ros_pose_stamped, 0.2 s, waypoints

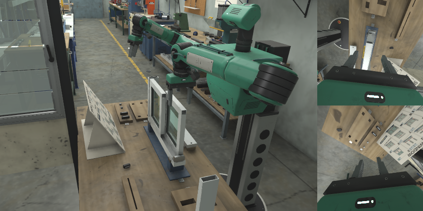R 509 -464 1189, 25 1 -97, 63 76 17, 40. L 440 167 1147, 0 -1 -100, 100 1 0, 72. Base. Camera 800 1012 1577, -27 -86 -44, -96 29 2
right_pose: {position: {x: 0.5091, y: -0.4642, z: 1.1891}, orientation: {x: 0.343, y: 0.931, z: 0.047, w: 0.117}}
right_gripper: {position: 0.0403}
left_pose: {position: {x: 0.4398, y: 0.1667, z: 1.1473}, orientation: {x: 0.703, y: 0.711, z: -0.002, w: 0.004}}
left_gripper: {position: 0.0719}
base: {forward: 0.0000, left: 0.0000, turn_left: 0.000}

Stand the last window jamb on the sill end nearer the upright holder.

right_pose: {position: {x: 0.5092, y: -0.4641, z: 1.1889}, orientation: {x: 0.343, y: 0.931, z: 0.047, w: 0.117}}
left_pose: {position: {x: 0.4404, y: 0.2222, z: 1.1422}, orientation: {x: 0.706, y: 0.709, z: 0.000, w: 0.000}}
base: {forward: -0.0003, left: 0.0004, turn_left: 0.000}
